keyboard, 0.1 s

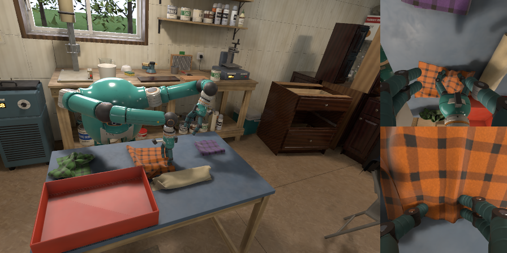R -50 671 901, -1 100 1, -37 -2 93, 47, tips 0 -32 145, 12 31 146, -12 33 146. L 61 525 993, -33 93 -16, 42 0 -91, 67, tips 0 43 146, 12 -41 147, -12 -41 147. Base. Camera 689, 5 46 89, 99 -11 0

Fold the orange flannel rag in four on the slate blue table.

R> w1 z14 thumb 0 -3 0 index 0 2 0 middle 0 1 0
